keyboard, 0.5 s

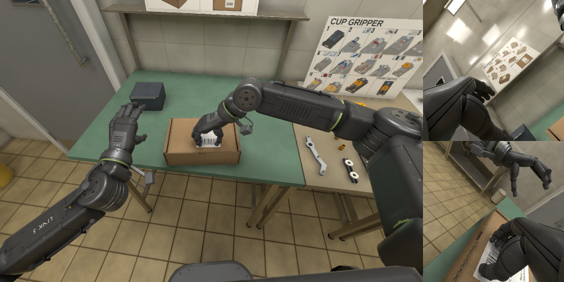R -9 427 343, -1 100 0, -100 -1 1, 39, tips 13 14 104, 18 65 105, 3 65 105, -10 67 102, -23 68 92. L -188 339 344, 7 47 88, -4 88 -47, 71, tips 12 3 105, 18 -81 106, 3 -81 105, -10 -82 102, -23 -82 89. Base. Camera 1359, 0 77 63, 100 0 0

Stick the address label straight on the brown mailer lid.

R> a2 r2 w45 z3 thumb -2 -1 1
